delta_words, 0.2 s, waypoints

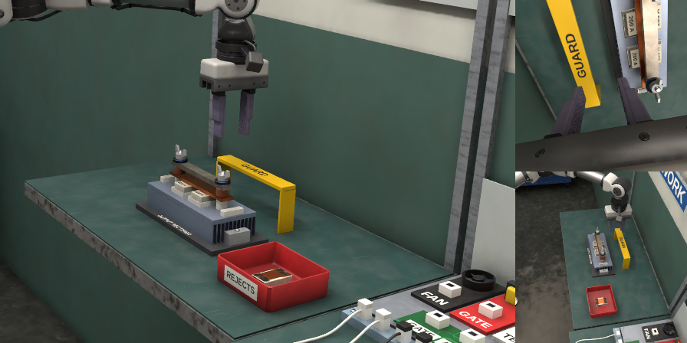R -25 376 1436, -1 100 0, -81 -1 -58, 42. Camera 1310, 2 30 95, 100 -5 0

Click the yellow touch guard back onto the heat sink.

R right 41 up 3 near 7 tipaway 0
